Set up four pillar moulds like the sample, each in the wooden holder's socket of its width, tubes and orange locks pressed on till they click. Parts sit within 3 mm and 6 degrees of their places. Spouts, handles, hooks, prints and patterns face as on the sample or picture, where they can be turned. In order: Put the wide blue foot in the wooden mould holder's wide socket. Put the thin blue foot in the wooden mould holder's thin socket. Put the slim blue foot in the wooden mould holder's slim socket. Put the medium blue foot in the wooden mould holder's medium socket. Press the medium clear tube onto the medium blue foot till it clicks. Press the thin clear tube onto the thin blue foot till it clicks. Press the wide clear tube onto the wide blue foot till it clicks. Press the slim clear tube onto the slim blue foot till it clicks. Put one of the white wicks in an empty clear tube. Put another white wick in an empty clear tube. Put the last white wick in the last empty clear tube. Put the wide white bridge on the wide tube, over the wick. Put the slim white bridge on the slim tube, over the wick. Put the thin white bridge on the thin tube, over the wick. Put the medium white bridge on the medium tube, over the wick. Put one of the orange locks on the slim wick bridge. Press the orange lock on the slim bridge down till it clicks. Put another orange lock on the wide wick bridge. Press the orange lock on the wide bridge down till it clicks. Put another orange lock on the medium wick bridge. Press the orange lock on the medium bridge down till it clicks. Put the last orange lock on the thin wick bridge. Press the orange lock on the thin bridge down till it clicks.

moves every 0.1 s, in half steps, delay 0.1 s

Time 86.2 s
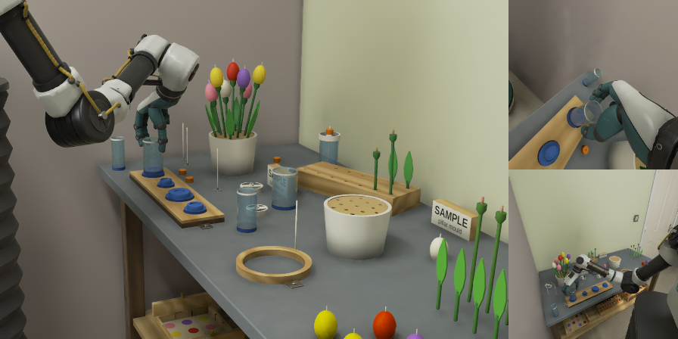C516 R443606663503600503436499577056t515511624i524582625m506582625r490541564l479539558e422574577

R498452498r500499501
R496472500
R496488500
hold
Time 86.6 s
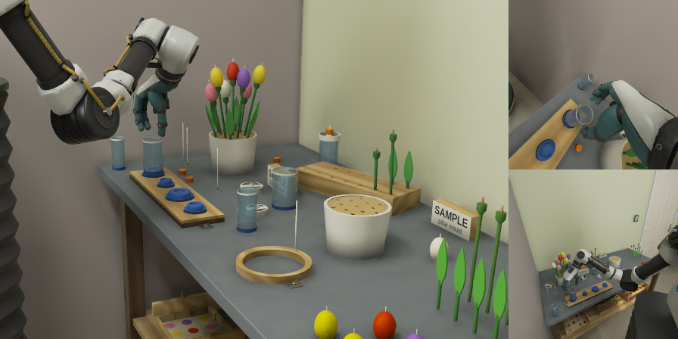C516 R443598662503600503436500577056t515511624i524582625m506582625r490540566l479539560e424573578

hold
R485488511500496498500t500505500i500495500m500495500
R468480525502492496500
R448478542507486493500t500505500i500495500m500495500
R435482553509482491500t501508500i500497500l500500499
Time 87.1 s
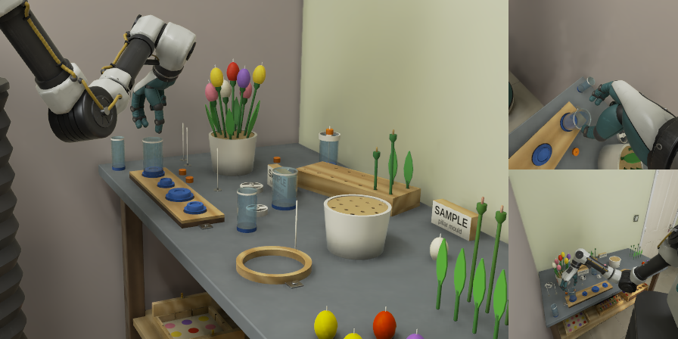C516 R440596665504600504434500575049t515514624i524579625m506579625r490540566l479539560e421572581

R429496558509480491500t500501500i500499500l500501500
R429512560509480493500t500507499i500496499m500496499r500500499l500500499
R433524557509480493500t500498500i500500501m501500500r500500501l501500500
R442528547506482495500i500501500
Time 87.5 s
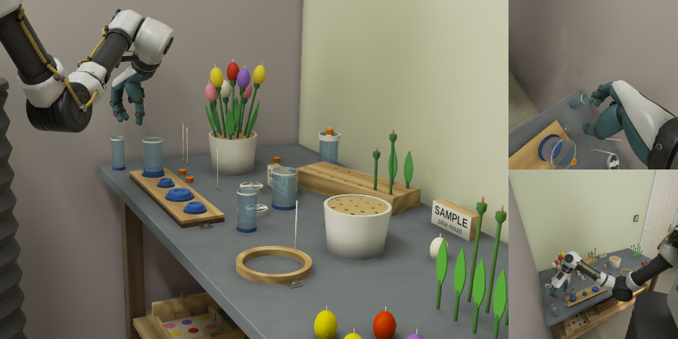C516 R426596678509599511424500565041t515519624i524576625m506576625r490540566l478539559e407571593

R459528531506488497500m500502501r500500501
R477526516
R490514505502498498500
R496502500
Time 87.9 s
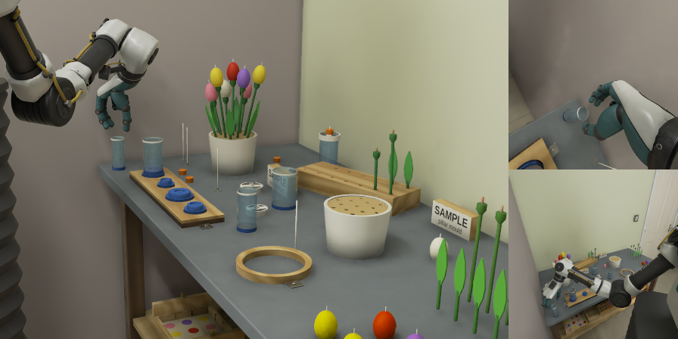C516 R418603685510598515418500558044t515518624i524577625m506577625r490540566l479539559e399569598

hold
hold
hold
R498518498
R500540498
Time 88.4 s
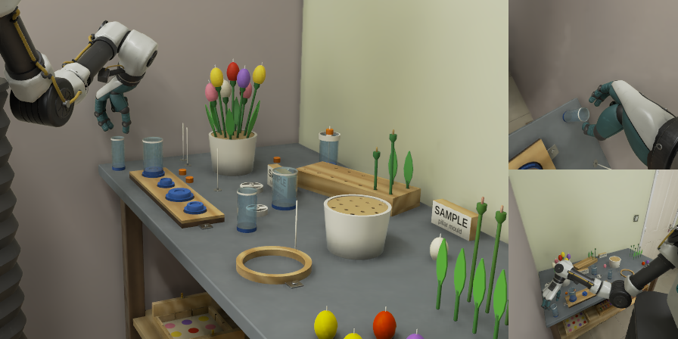C516 R417603686511598516418500557044t515518624i524577625m506577625r490540566l479539559e399570598

R500552498
R498554498
R498544498
R498530498
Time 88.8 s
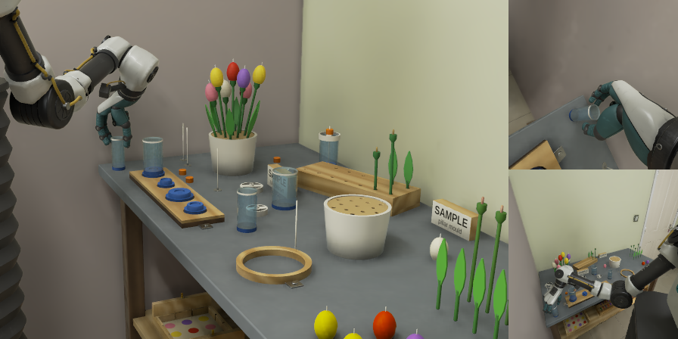C516 R418614685511598515418500557044t515518624i524577625m506577625r490540566l479539559e399570597

R498512500
R496502500
hold
hold
hold
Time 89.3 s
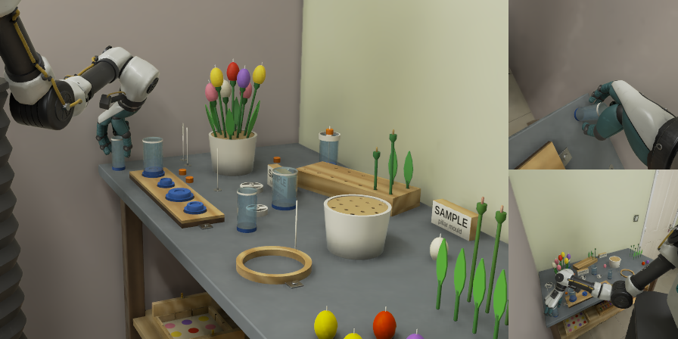C516 R418618685511598516418500557044t515518624i524577625m506577625r490540566l479539559e399571596

Rt500506500i500495500m500494500
Rt500512500i500489500m500488500
Ri500489500m500488500
Rt500509500i500490500m500494500
Rt500500499i500501500m500498499
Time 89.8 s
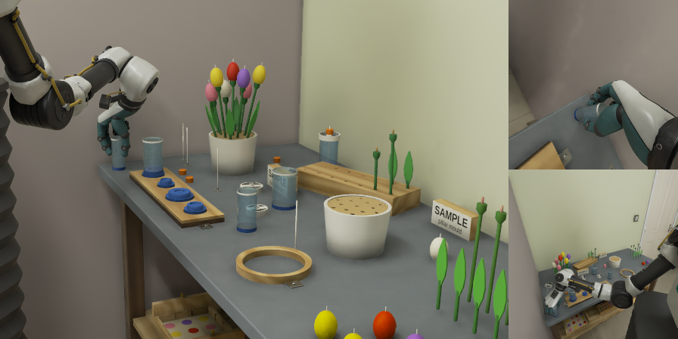C516 R418618686511598516418500557027t515525625i524567625m506567626r490540566l479539559e399571596

Rt501515495i499495498m500492496r500500498l500500499
Rt503529489i498488495m499485493r500500497l500500497
Rt504534487i498485495m499483493
Ri498485495m499482492r500500497l501501497
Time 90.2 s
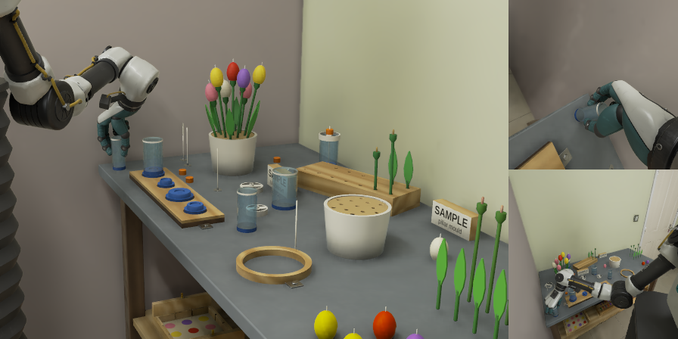C516 R418618685511598516418500557024t515527623i524566625m506567625r490540564l479539557e399571596

Rr500500497
Rt503532487i497485495l501501498
Rm501483493r500500497l500500498
hold
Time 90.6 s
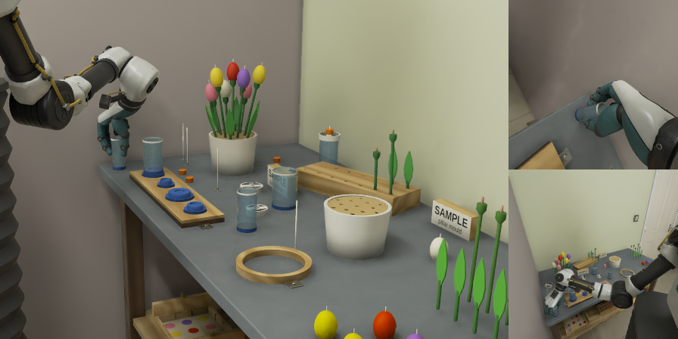C516 R418618685511598516418500557023t516528624i524566625m505566625r490540561l479540555e399571596

Rr500501497l500500498
R498494498
R500474496500502500500
R505450492500506500500t502531488r500501498l500501499
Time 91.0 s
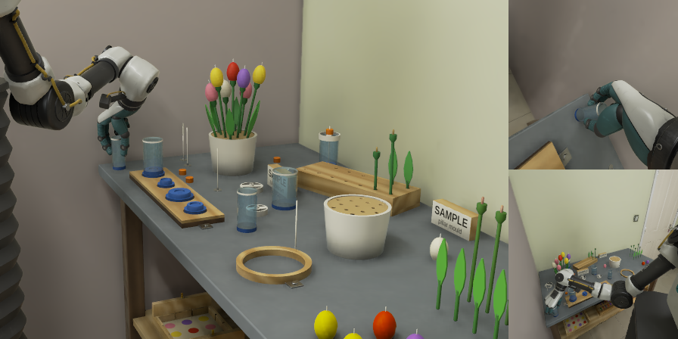C516 R418617685511598516418500557024t516528624i523566625m506567625r490541558l479540553e399571596

R516428477500516500500
R527418462500526500500
R534412453500532500500t502532487r500501499l500501499
R538412449500536500500t503535485i498484495m499481492
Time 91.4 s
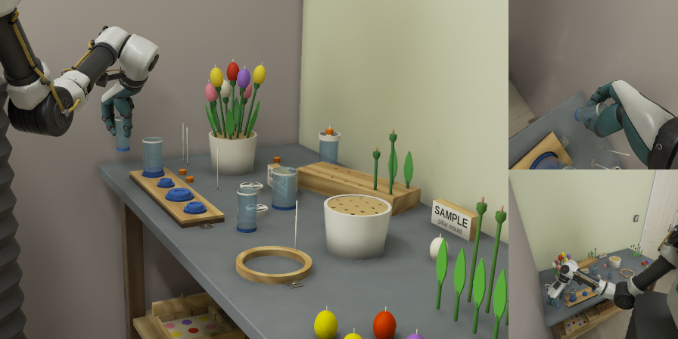C516 R422602680513598514427500568024t515527624i523566625m506567625r490541557l478541552e400573592

R540416449498536500500
R540422449498536500500
R538444449500536500500t503533486r499501500
R538470449500538500500
